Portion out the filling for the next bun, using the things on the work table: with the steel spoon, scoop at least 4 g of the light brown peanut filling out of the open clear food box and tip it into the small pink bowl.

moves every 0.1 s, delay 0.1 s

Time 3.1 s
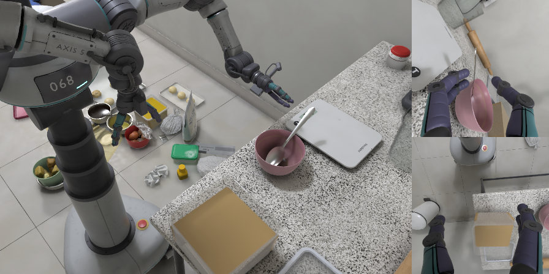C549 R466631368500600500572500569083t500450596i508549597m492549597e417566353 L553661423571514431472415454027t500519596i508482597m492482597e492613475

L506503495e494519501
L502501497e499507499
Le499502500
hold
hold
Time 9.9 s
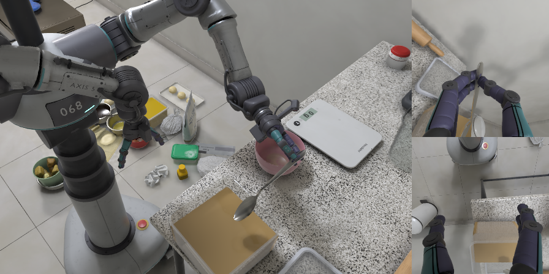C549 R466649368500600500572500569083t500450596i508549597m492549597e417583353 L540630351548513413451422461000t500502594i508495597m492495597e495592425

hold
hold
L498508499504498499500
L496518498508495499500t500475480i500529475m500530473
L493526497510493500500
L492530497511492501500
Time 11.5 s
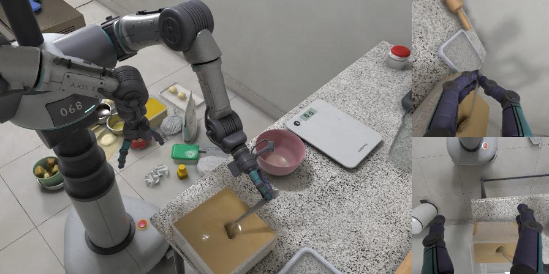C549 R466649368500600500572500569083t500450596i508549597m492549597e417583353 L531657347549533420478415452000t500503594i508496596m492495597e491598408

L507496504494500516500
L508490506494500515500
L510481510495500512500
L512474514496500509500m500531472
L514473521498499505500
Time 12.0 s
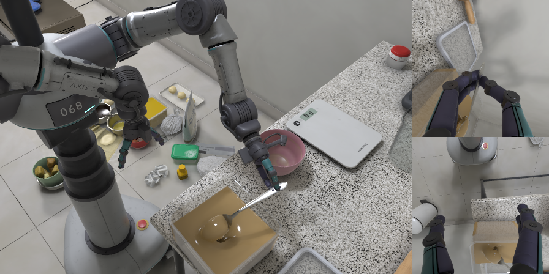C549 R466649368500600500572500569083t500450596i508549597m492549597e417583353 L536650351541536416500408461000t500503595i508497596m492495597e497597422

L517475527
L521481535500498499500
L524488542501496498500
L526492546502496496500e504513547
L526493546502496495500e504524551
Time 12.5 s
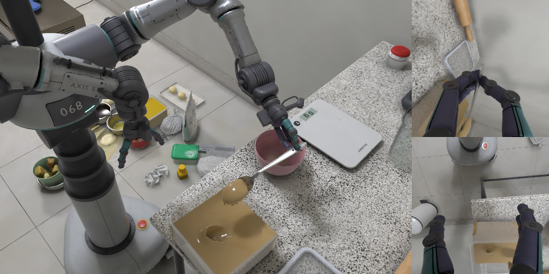C549 R466649368500600500572500569083t500450596i508549597m492549597e417583353 L548641372546536419500409460000t500503595i508497596m492495597e499598445

L526494546502496496500e503539553
L526494546503496495500
L526496548504495493500
L522499546504495492500
L517503539505495491500
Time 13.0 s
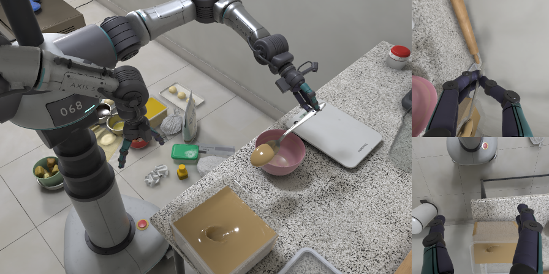C549 R466649368500600500572500569083t500450596i508549597m492549597e417583353 L561638397556535425493412454000t500503595i508497596m492495597e497618468

L514505532506496490500
L509505523505497492500m500531471
L505503514503498495500
L502501506502499497500
hold
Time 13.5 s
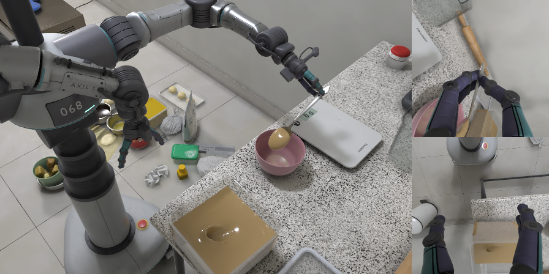C549 R466649368500600500572500569083t500450596i508549597m492549597e417583353 L566641408564533431484417446000t500503595i508497596m492495597e495623472

hold
hold
hold
hold
hold
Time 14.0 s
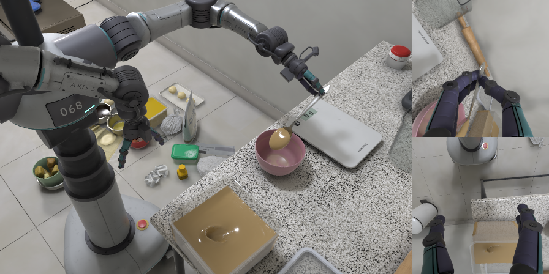C549 R466649368500600500572500569083t500450596i508549597m492549597e417583353 L566641408564533431484417446000t500503595i508497596m492495597e495623472

hold
hold
Lm500531470
hold
hold
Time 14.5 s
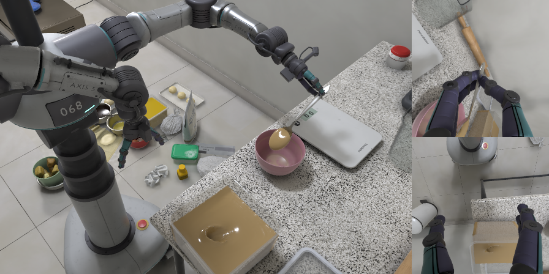C549 R466649368500600500572500569083t500450596i508549597m492549597e417583353 L566641408564533431484417446000t500503595i508497596m492495597e495623472

hold
hold
hold
hold
hold
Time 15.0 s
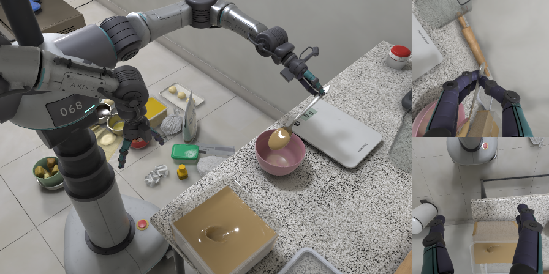C549 R466649368500600500572500569083t500450596i508549597m492549597e417583353 L566641408564533431484417446000t500503595i508497596m492495597e495623472

hold
hold
L498497499502500496500
L495494498505500492500
L493492496507500489500
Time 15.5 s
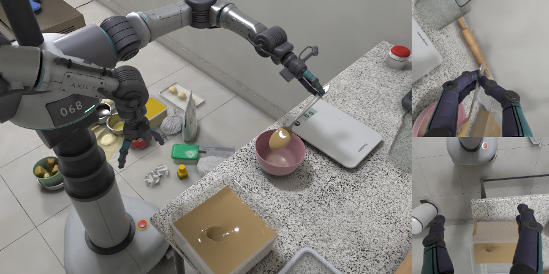C549 R466649368500600500572500569083t500450596i508549597m492549597e417583353 L565640408566532432480421443000t500503595i508497596m492495597e494624473

L492491494509500487500m500531469
L490491494510500486500
L489492493509500485500
L488493492509500484500
L487495492510500484500
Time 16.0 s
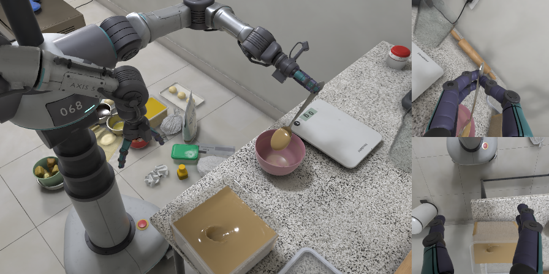C549 R466649368500600500572500569083t500450596i508549597m492549597e417583353 L561636405573526437463437432000t500503595i508497596m492496596e493626474

L486497492510500485500
L485498491510500485500
L485500491510500485500
L485502490510500485500t500472477m500529471
L484503489510500485500
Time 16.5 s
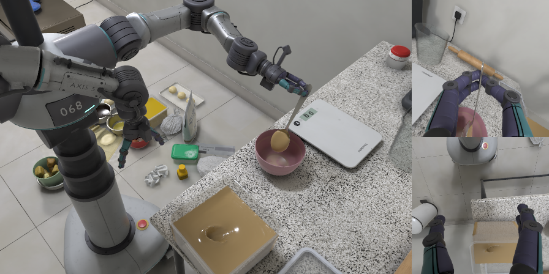C549 R466649368500600500572500569083t500450596i508549597m492549597e417583353 L553635400579516441449464422000t500505596i508497596m492497595e493627475

L482505489510500485500t500471475i500526478m500528473
L480506487510501485500
L479507486510501485500
L478509486509500485500
L477511486509500485500t500470474i500525479m500527475
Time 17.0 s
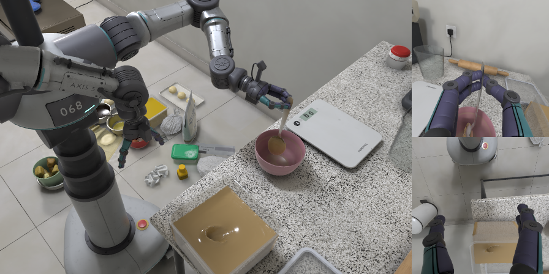C549 R466649368500600500572500569083t500450596i508549597m492549597e417583353 L541638392582502443443498418000t500505596i508498595m492498594e497620469

L478512486509500486500
L480512487508500487500
L485509490506500490500
L491506494504500494500
L496503498
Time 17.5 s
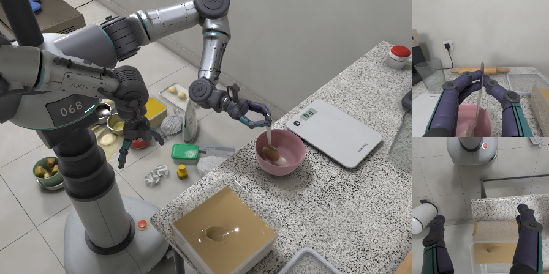C549 R466649368500600500572500569083t500450596i508549597m492549597e417583353 L532644386581493442444521419000t500505596i508498595m492498594e502615456

Lt500470473m500526476
hold
hold
hold
hold
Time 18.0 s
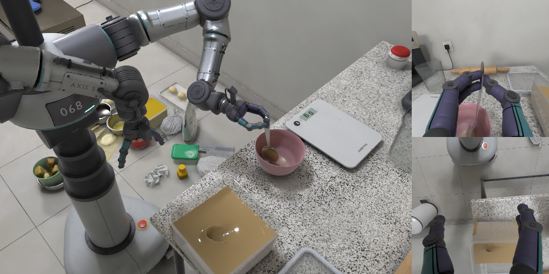C549 R466649368500600500572500569083t500450596i508549597m492549597e417583353 L532644386581493442444521420000t500505596i508498595m492498594e502615456

hold
hold
Lt500470471m500526477
hold
L499500497501503500500
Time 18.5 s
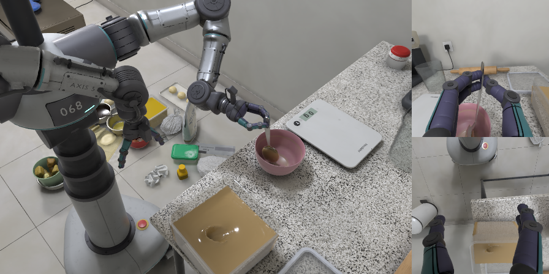C549 R466649368500600500572500569083t500450596i508549597m492549597e417583353 L532644386581493442445521420000t500505596i508498595m492498595e502615456

L498501493502505501500
L497501491503506501500
L496501489503508502500
L495502489503509502500
L495502489503509502500
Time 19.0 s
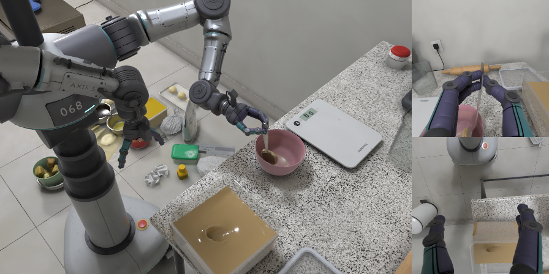C549 R466649368500600500572500569083t500450596i508549597m492549597e417583353 L530645381573499432434523429000t500505596i508498595m492498594e502614456

L496502489503509502500t500470472i500525480m500526478
L495501490503509501500
L494501496503511501500
L493500502502514501500
L492500508500516501500t500470471m500526479
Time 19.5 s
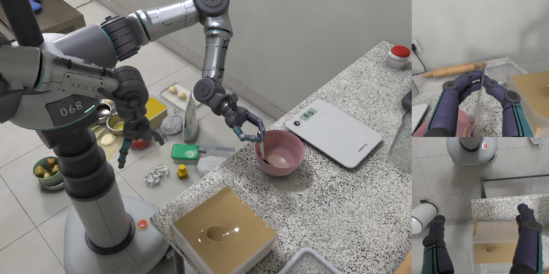C549 R466649368500600500572500569083t500450596i508549597m492549597e417583353 L528646377560504420422525442000t500505596i508498595m492498595e502613457

L492499512500518500500
L493498513499518500500
L495499514499517501500
L502498513499511502500
L509497512499505503500
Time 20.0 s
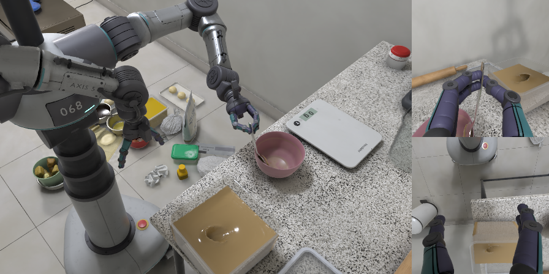C549 R466649368500600500572500569083t500450596i508549597m492549597e417583353 L524646383533503406408523469000t500505596i508498595m492498595e494626473

L513495511498502505500
L517494513498500506500
L520494513497500508500
L523493512495499510500
L527492512493497512500
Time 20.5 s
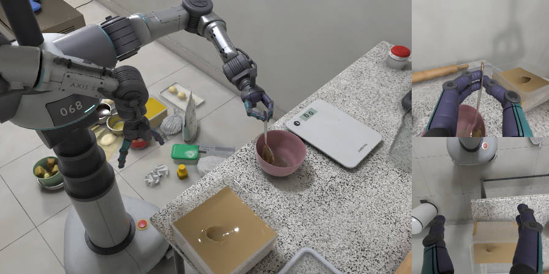C549 R466649368500600500572500569083t500450596i508549597m492549597e417583353 L535642391531502405405508469000t500505596i508497595m492498595e491629477

L530491512492496514500
L527493510493496513500t500470470i500525481m500525480
L520496507495497510500
L511498505497498506500
L504499502
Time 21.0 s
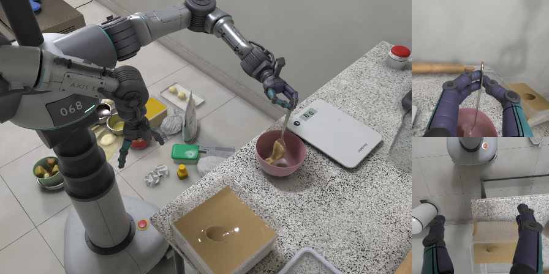C549 R466649368500600500572500569083t500450596i508549597m492549597e417583353 L547640396537498407408486464000t500505596i508497595m492497595e493627475

hold
hold
hold
hold
hold
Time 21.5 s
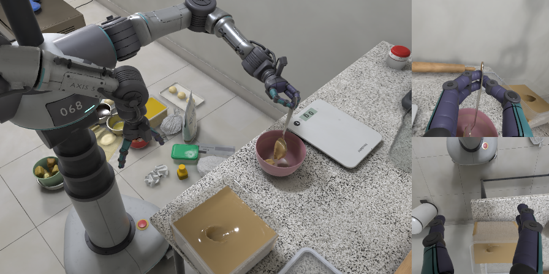C549 R466649368500600500572500569083t500450596i508549597m492549597e417583353 L547640396537498407408485463000t500505596i508497595m492497595e493627474

hold
hold
hold
hold
hold
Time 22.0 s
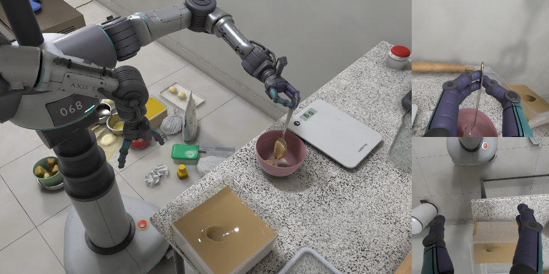C549 R466649368500600500572500569083t500450596i508549597m492549597e417583353 L547640396537498407408485463000t500505596i508497595m492497595e493627474

hold
hold
L504500502498497503500
L508501505496494506500
L511502507495491509500t500470469m500525481
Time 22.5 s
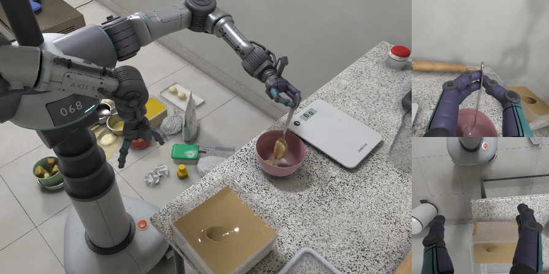C549 R466649368500600500572500569083t500450596i508549597m492549597e417583353 L549640397541497409410480460000t500505596i508497595m492497595e493627474

L512503508494490511500
L512504509493489512500
L512506510493488512500
L512507510494488512500
L511507511494489512500
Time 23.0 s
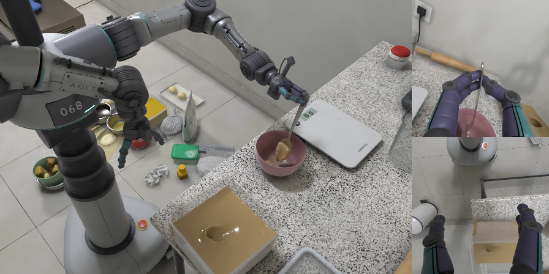C549 R466649368500600500572500569083t500450596i508549597m492549597e417583353 L556643402560497420427457447000t500504595i508497596m492497596e493628475

L510508511493489512500m500526479
L510509511493488512500
L509510511493488512500
L507510512493489512500
L506511512493489512500
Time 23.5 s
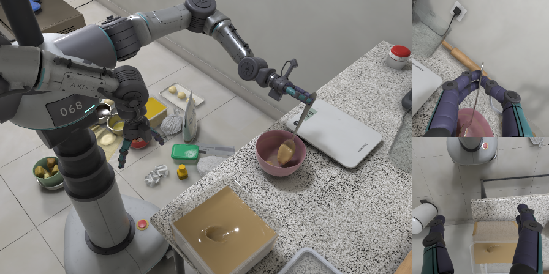C549 R466649368500600500572500569083t500450596i508549597m492549597e417583353 L561647408574502433449438441000t500504595i508497596m492496596e493628475

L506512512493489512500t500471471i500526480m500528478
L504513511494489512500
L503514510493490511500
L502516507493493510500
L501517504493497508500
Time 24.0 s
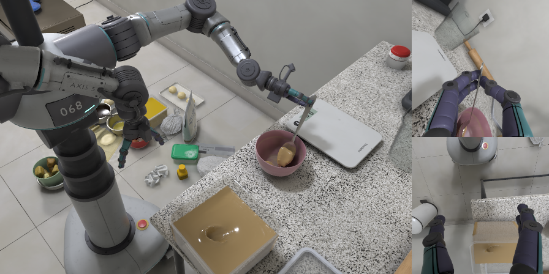C549 R466649368500600500572500569083t500450596i508549597m492549597e417583353 L563655414584511448475422443000t500503594i508496596m492495596e493628475

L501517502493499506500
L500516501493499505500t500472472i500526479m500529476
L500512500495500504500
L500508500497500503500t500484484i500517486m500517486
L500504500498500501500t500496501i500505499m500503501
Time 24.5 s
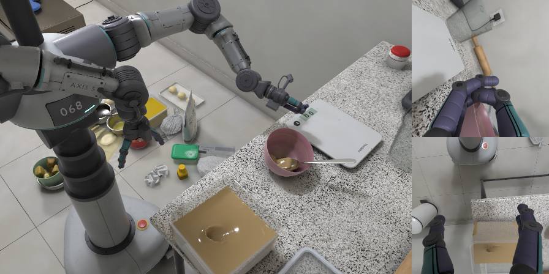C549 R466649368500600500572500569083t500450596i508549597m492549597e417583353 L564663415584514448485414452000t500483578i508514583m492516582e495627472

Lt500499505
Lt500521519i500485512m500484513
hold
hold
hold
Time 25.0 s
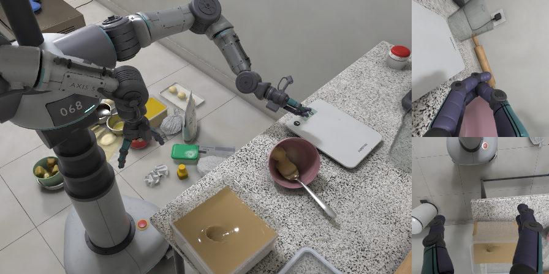C549 R466649368500600500572500569083t500450596i508549597m492549597e417583353 L564664415584514448485413453000t500489589i508505594m492506594e496627471

Lt500512507m500493503
Lt500512505i500491503m500491503
Lt500516505i500486502m500486502
Lt500520505i500483502m500483502
Lt500518504m500484502
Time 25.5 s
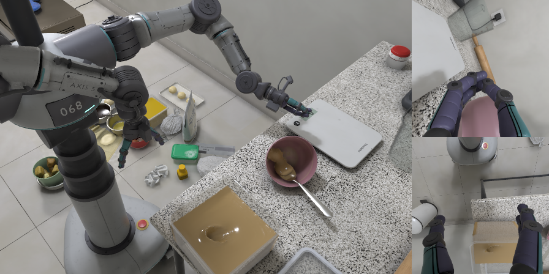C549 R466649368500600500572500569083t500450596i508549597m492549597e417583353 L564664415584514448485413453000t500497592i508501595m492501595e496627471

hold
Li500493501
hold
Lt500502499
hold
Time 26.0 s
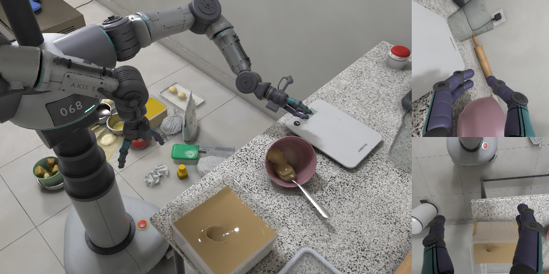C549 R466649368500600500572500569083t500450596i508549597m492549597e417583353 L564664415584514448485413453015t500513596i508487597m492487597e496627471

L498499501i500499500m500499500
L493498505t500502500i500498500m500498500
L486495509
L479488513t500504500i500496500m500496500
L475478515t500502500i500498500m500498500
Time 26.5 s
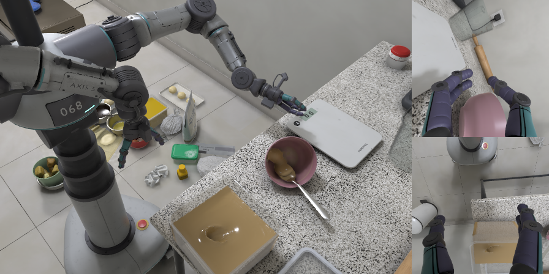C549 R466649368500600500572500569083t500450596i508549597m492549597e417583353 L559662418584514448485413453019t500515596i508485597m492485597e492629475

L474469516t500505500i500495500m500495500
L476465516t500502500i500498500m500498500
L482471512t500505500i500495500m500495500
L489481507
L495491503
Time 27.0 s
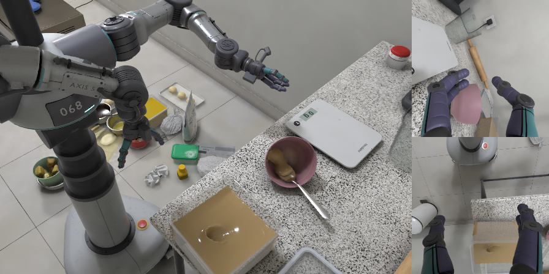C549 R466649368500600500572500569083t500450596i508549597m492549597e417583353 L547647425584514448485413453029t500520596i508480597m492480597e477631489

hold
L500499499
hold
hold
hold
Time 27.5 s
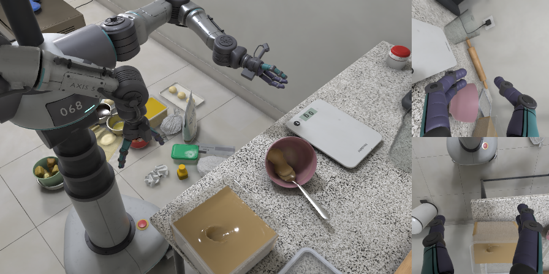C549 R466649368500600500572500569083t500450596i508549597m492549597e417583353 L547646425584514448485413453033t500523596i508478597m492478597e475630490

hold
hold
hold
hold
hold
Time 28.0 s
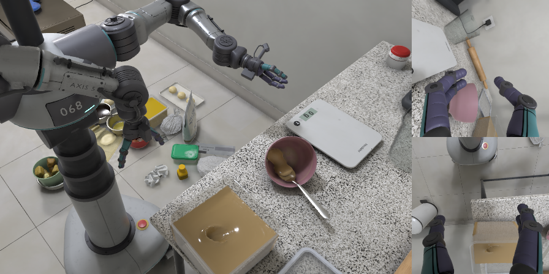C549 R466649368500600500572500569083t500450596i508549597m492549597e417583353 L547646425584514448485413453033t500523596i508478597m492478597e475630490

hold
hold
hold
hold
hold
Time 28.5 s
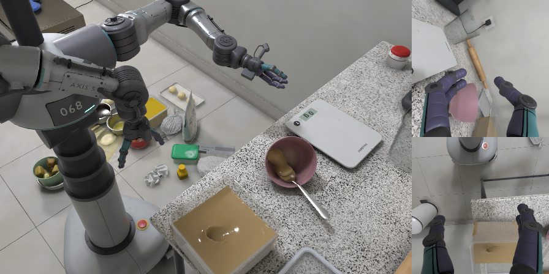C549 R466649368500600500572500569083t500450596i508549597m492549597e417583353 L547646425584514448485413453033t500523596i508478597m492478597e475630490

hold
hold
hold
hold
hold
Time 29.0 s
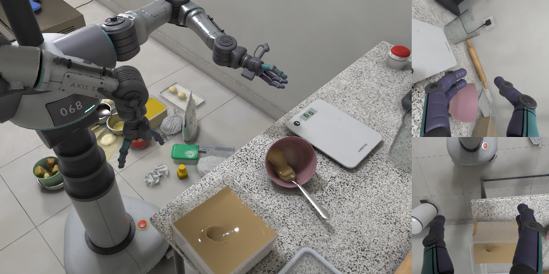C549 R466649368500600500572500569083t500450596i508549597m492549597e417583353 L547646425584514448485413453033t500523596i508478597m492478597e475630490

hold
hold
hold
hold
hold
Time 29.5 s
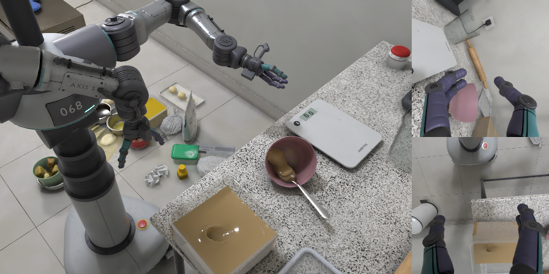C549 R466649368500600500572500569083t500450596i508549597m492549597e417583353 L547646425584514448485413453033t500523596i508478597m492478597e475630490

hold
hold
hold
hold
hold
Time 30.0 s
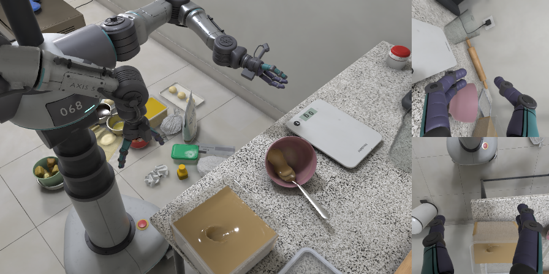C549 R466649368500600500572500569083t500450596i508549597m492549597e417583353 L547646425584514448485413453033t500523596i508478597m492478597e475630490

hold
hold
hold
hold
hold
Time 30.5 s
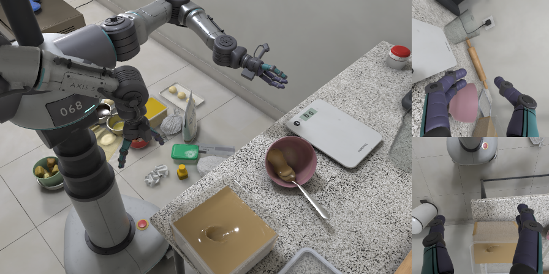C549 R466649368500600500572500569083t500450596i508549597m492549597e417583353 L547646425584514448485413453033t500523596i508478597m492478597e475630490

hold
hold
hold
hold
hold
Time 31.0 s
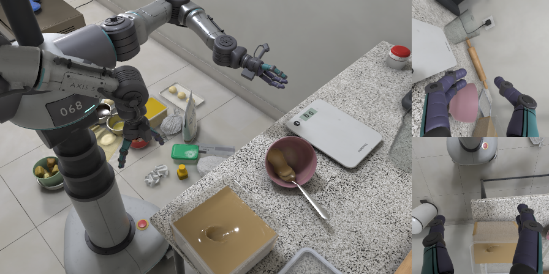C549 R466649368500600500572500569083t500450596i508549597m492549597e417583353 L547646425584514448485413453033t500523596i508478597m492478597e475630490

hold
hold
hold
hold
hold
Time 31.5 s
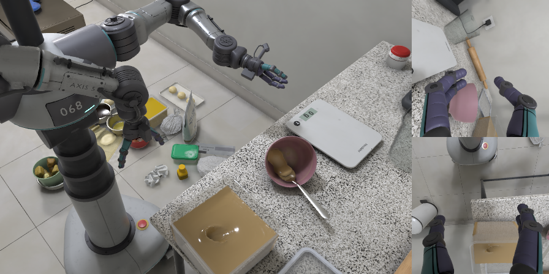C549 R466649368500600500572500569083t500450596i508549597m492549597e417583353 L547646425584514448485413453033t500523596i508478597m492478597e475630490

hold
hold
hold
hold
hold
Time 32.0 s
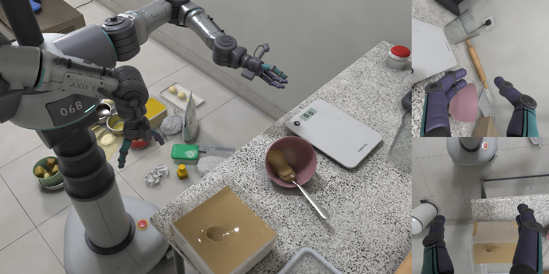C549 R466649368500600500572500569083t500450596i508549597m492549597e417583353 L547646425584514448485413453033t500523596i508478597m492478597e475630490

hold
hold
hold
hold
hold
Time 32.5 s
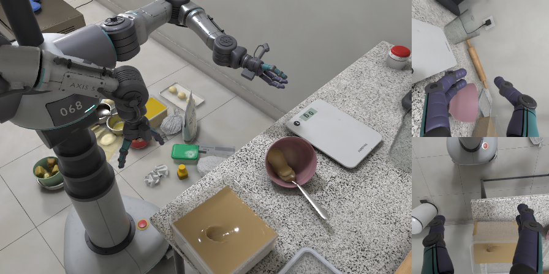C549 R466649368500600500572500569083t500450596i508549597m492549597e417583353 L547646425584514448485413453033t500523596i508478597m492478597e475630490

hold
hold
hold
hold
hold
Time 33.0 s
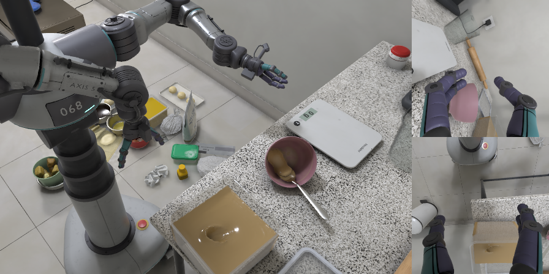C549 R466649368500600500572500569083t500450596i508549597m492549597e417583353 L547646425584514448485413453033t500523596i508478597m492478597e475630490

hold
hold
hold
hold
hold
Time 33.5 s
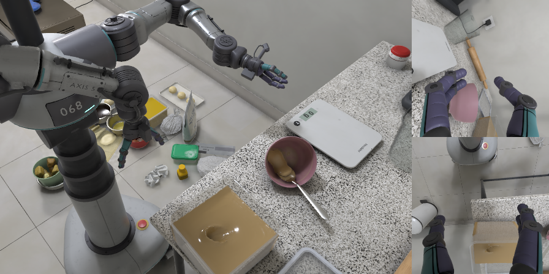C549 R466649368500600500572500569083t500450596i508549597m492549597e417583353 L547646425584514448485413453033t500523596i508478597m492478597e475630490

hold
hold
hold
hold
hold
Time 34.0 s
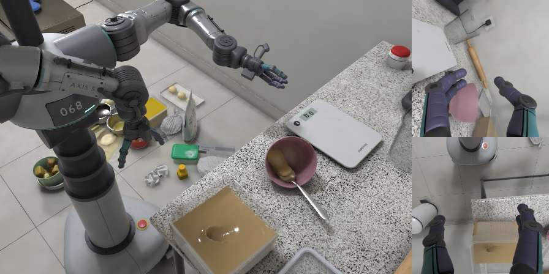C549 R466649368500600500572500569083t500450596i508549597m492549597e417583353 L547646425584514448485413453033t500523596i508478597m492478597e475630490

hold
hold
hold
hold
hold
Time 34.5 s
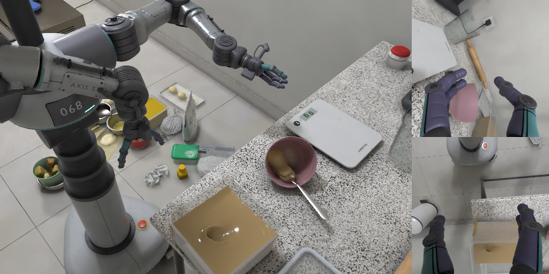C549 R466649368500600500572500569083t500450596i508549597m492549597e417583353 L547646425584514448485413453033t500523596i508478597m492478597e475630490

hold
hold
hold
hold
hold
